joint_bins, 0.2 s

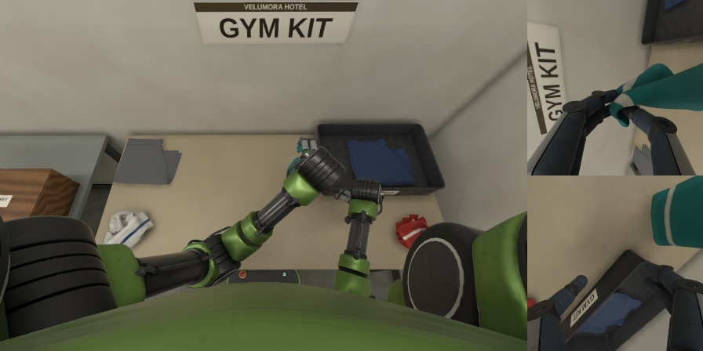R joints 18 -17 112 -24 -94 -62, 381 -337 179, 37 9 -92, 62 72 32, 78, tips 0 -48 146, 12 47 147, -12 47 147. L joints -56 13 115 -20 -112 43, 480 -131 446, 89 -4 -45, -45 2 -89, 0, tips 0 9 144, 12 -4 146, -12 -5 147. Torso joints 844. Base. Head 0 64. Camera 94 -2 1028, 44 0 -90, 0 -100 0

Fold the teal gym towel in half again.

133 123 129 143 135 134 159 128 128 128 128 128 128 128 128 128 131 122 136 128 132 119 0 128 128 128 128 128 128 128 128 128 128 128 128 128 128 128
